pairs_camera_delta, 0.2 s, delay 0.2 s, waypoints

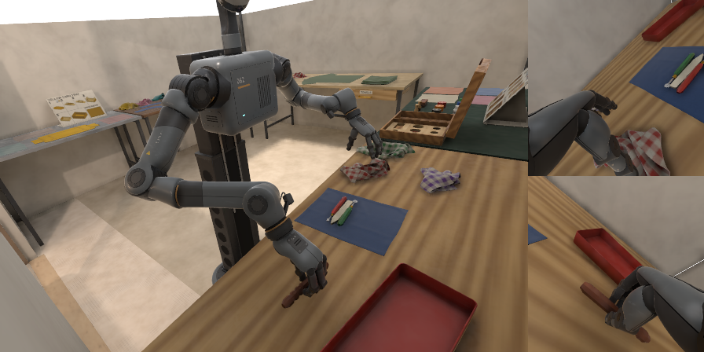R 107 243 614, 13 88 46, 74 22 -63, 14, tips 17 28 124, 25 59 125, 6 58 125, -13 57 121. L 393 -100 1062, 10 88 47, -61 -31 72, 96, tips 17 13 122, 29 -106 123, 6 -107 125, -18 -107 121. Base. Camera 1379, -11 -88 -47

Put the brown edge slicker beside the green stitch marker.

R: position x=+43 y=-53 z=+73 rotation rx=+0.8 ry=+1.2 rz=+1.3 grip=-14 thumb thumb_x=+2 thumb_y=+18 thumb_z=-6 index index_x=-1 index_y=-10 index_z=-3 middle middle_x=+0 middle_y=-6 middle_z=-3 ring ring_x=+0 ring_y=-2 ring_z=-1 | L: position x=+0 y=+0 z=-1 | base forward=+0 left=+0 turn_left=+0.0
